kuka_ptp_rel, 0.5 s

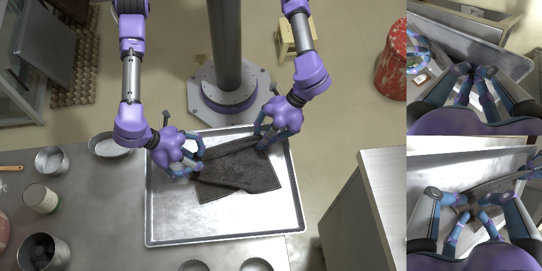R joints 44 13 36 75 -97 -17, 735 -264 32, 14 57 -81, 83 38 41, 39, tips 0 -35 172, 26 0 170, 0 24 170, -30 1 171. L joints 37 -13 49 47 -84 -16, 726 -40 33, 20 -55 -81, -68 51 -52, 0, tips 0 10 181, 13 3 181, -1 -10 184, -9 1 183. Camera 1230 -234 1094, -48 1 -88, 20 97 -10

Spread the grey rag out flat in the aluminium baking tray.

R: PTP_REL {A1 -1.21, A2 -0.26, A3 2.51, A4 0.26, A5 -0.89, A6 1.62}
R: GRIP(81.5)
R: SET_thumb({thumb_x 0.0, thumb_y -23.7, thumb_z 9.6})
R: SET_index({index_x 33.3, index_y 0.0, index_z 14.7})
R: SET_middle({middle_x 0.0, middle_y 35.2, middle_z 14.9})
R: SET_ring({ring_x -30.7, ring_y 0.1, ring_z 13.5})
L: PTP_REL {A1 0.07, A2 0.00, A3 -0.14, A4 -0.03, A5 0.07, A6 -0.03}
L: GRIP(0.0)
